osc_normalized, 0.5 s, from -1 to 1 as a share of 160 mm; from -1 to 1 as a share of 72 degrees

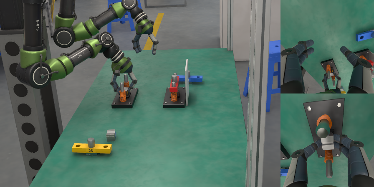R 302 6 47, 1 4 -100, -100 -3 -1, 24, tips 0 -20 144, 12 21 147, -12 21 146. L 363 261 142, 0 0 -100, 91 -42 0, 70, tips 0 44 145, 12 -43 147, -12 -43 147. Base. Camera 717 -1691 794, -18 90 -40, 98 17 -7

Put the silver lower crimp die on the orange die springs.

[0.015, 0.014, -0.032, -0.016, 0.018, 0.001, 0.94, 0.000, -0.101, 0.046, 0.000, 0.093, 0.038, 0.000, 0.085, 0.035, 0.000, 0.000, 0.000, 0.000, 0.000, 0.000, -0.11, 0.000, 0.000, 0.000, 0.000, 0.000, 0.000, 0.000, 0.000, 0.000, 0.000, 0.000, 0.000]
